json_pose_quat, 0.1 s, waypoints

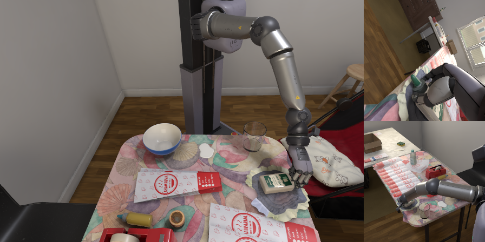R 639 -315 22, -4 -19 -98, 81 -58 8, 18, tips 13 18 104, 13 60 106, 5 37 62, -8 34 55. Camera 735 -798 621, -62 44 -65, 63 77 -8
{"arm": {"position": [0.639, -0.315, 0.022], "rotation": [0.078, 0.887, 0.452, -0.060], "gripper": 0.018, "thumb": [0.013, 0.018, 0.104], "index": [0.013, 0.060, 0.106], "middle": [0.005, 0.037, 0.062], "ring": [-0.008, 0.034, 0.055]}}

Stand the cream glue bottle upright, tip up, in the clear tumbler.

{"arm": {"gripper": 0.014, "thumb": [0.013, 0.020, 0.104], "index": [0.013, 0.055, 0.105], "middle": [0.005, 0.037, 0.063]}}
